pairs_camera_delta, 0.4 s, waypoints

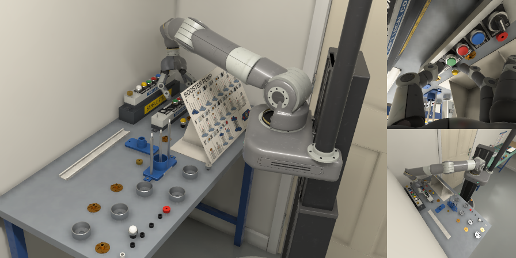R -80 -147 2015, 4 97 26, 98 -9 17, 34, tips 0 -30 175, 30 118 163, 0 28 178, -30 123 158. Base. Camera 1903, 6 -85 -53

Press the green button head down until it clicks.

rotation rx=+3.8 ry=+0.1 rz=+0.3 grip=-9 thumb thumb_x=+0 thumb_y=+5 thumb_z=+0 index index_x=+0 index_y=+7 index_z=-6 middle middle_x=+0 middle_y=-6 middle_z=+0 ring ring_x=+0 ring_y=+1 ring_z=-1 | base forward=+0 left=+0 turn_left=+0.0
